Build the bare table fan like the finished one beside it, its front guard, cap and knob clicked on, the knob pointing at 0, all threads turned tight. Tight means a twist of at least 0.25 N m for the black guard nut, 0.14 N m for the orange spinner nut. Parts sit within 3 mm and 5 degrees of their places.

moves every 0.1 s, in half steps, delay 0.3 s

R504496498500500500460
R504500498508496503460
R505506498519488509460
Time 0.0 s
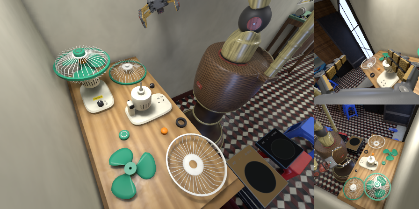C551 R505554410505508400409541499132e562466453

R505514496532480518500
R505518496541472523500
R505520496545468528460
R505520498544466530460
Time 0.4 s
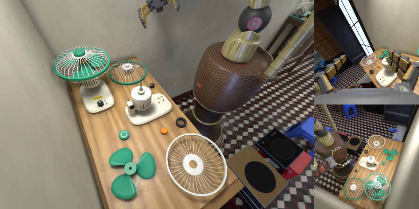C551 R505555410510516402407538497131e563465452

R506520499541466532460
R504518500539466533460
R504518500537464534460
R504518498536464536460
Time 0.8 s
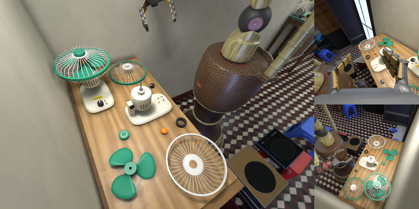C551 R505560410524547415404522485101e567461445

R504518498534462537466
R504516498532462536500
R504516498530460537500
R502516499530460537500
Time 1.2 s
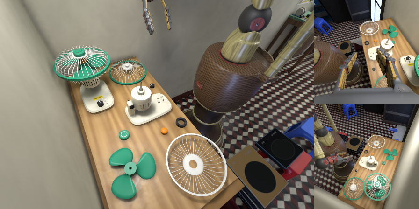C551 R506564410528573437407505464064e572457438

R503516501528458538500
R503514501525458537500
R503514501524458538500
R500514500524456538500
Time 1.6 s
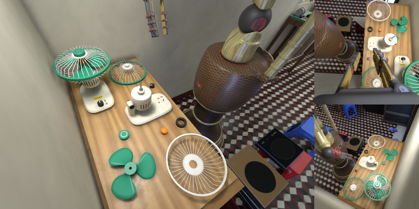C551 R506568409521590462421493439044e581453431

R500514500522456538500
R500514500521456537500
R503514501521456537500
R501514502518456536500
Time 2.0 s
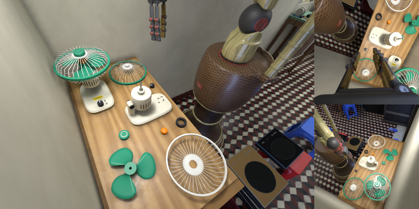C551 R505572409505598483446488417044e592451428

R500512500516454536500
R500512500516454536500
R500510500516458535500
R501508502513464529500
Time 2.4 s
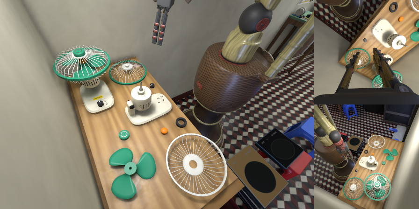C551 R505575409483598494477490403044e603449427

R501504502508476518500
R503502501
R501498502501498502500
R501498502
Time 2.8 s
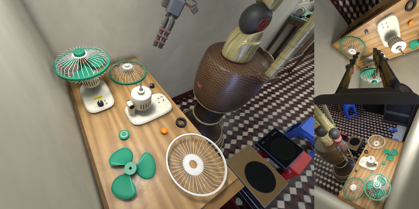C551 R505577408462593497507499400044e612450428

hold
R503498503
R503504503e495506498
R502516504e493518499
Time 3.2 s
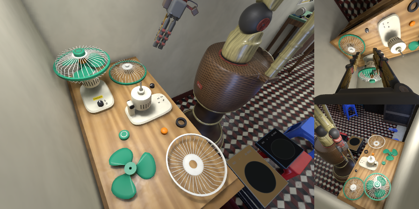C551 R505578408461592497509500400044e613450428

R501532502e493532499
R501544502e490540498
R501548502e490542498
R502542504e493540499
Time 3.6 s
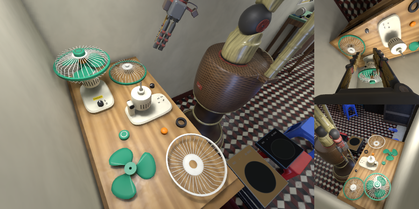C551 R505580408461592497509500400044e613451428

R503538503e496540500
R503534501e497538499
R503534501e497538499
R501534502e497538499
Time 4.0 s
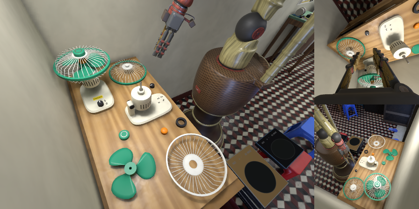C551 R505590408461592497509500400044e611459428

R501534502e497538499
R501534502e497538499
R501536502e496538500
R502536504e496538500
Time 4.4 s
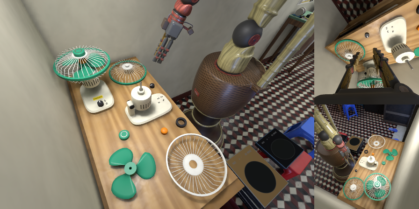C551 R505598408461592497509500400044e612467428

R502534504e497538499
R501534502e497538499
R503534501e497538499
R503534501e497538499
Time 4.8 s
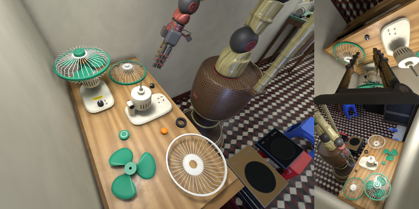C551 R505605408461592497509500400044e611475428

R501534502e497538499
R501530502e500538500
R502518504e505532502
hold
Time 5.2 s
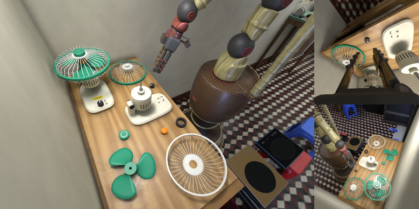C551 R505613408461592497509500400044e612482428

hold
R500498500
hold
hold
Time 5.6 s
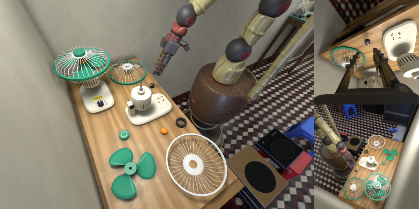C551 R505616408461592497509500400044e613489428

R501526502498494501500
R503554501498488501500
R503574501499486498500
R501566502500486500500
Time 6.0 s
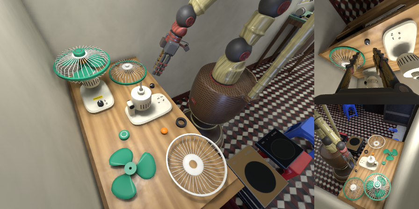C551 R505617408461592497509500400044e613488428

R501540502
R503512503
hold
hold
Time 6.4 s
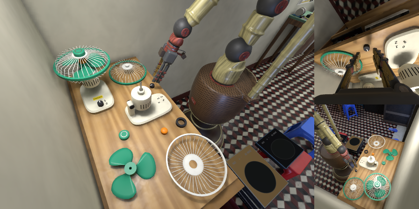C551 R504631408462592493519500402044e603490426

hold
hold
hold
hold
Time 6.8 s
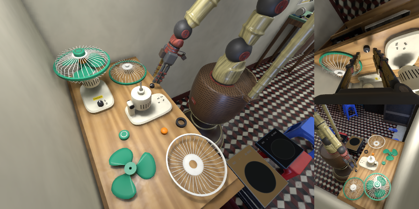C551 R505631408461592493519500402044e602491426

hold
R496516502
R491534500500498500500
R487544499
R486536498
R490526498
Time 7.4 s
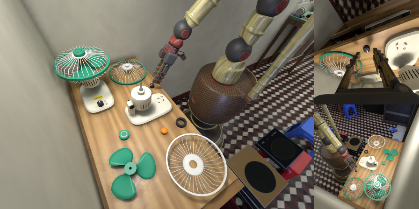C551 R504632408461592493519500402044e600491426

R493518499
R496510502
hold
hold
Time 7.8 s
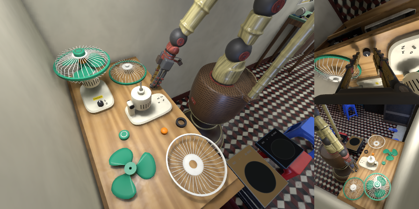C551 R501640407462592493520500402044e591494424

R503496501
R503496501500500500480
hold
hold
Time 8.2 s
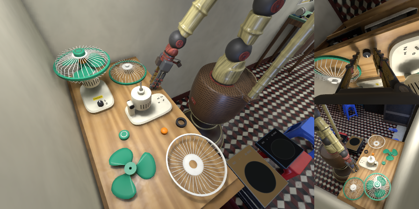C551 R501642407461592493520500402044e589494424

hold
hold
hold
R501498502498500501493
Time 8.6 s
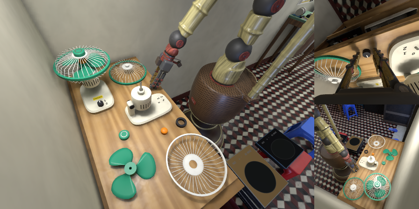C551 R501642407461592493520500402041e590494424

hold
hold
hold
hold
